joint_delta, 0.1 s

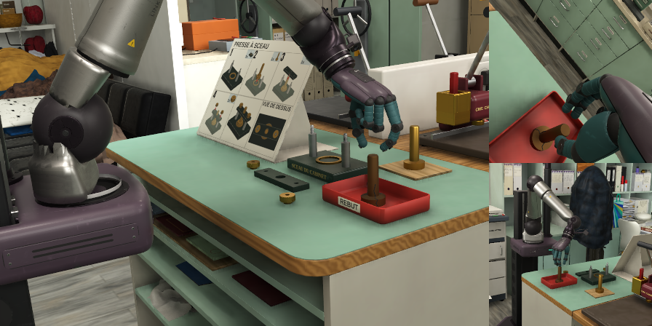R joints 19 32 36 97 -65 65 111, 569 -42 117, 0 -3 -100, 43 -90 3, 31, tips 15 24 124, 24 70 125, 7 70 125, -10 40 66, -21 39 59. Torso joints 620. Camera -53 -908 382, 38 89 -27, 91 -41 -7

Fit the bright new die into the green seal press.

R457560515382495548447501t500499500i500499500m500500500r500500500l500500500 T501
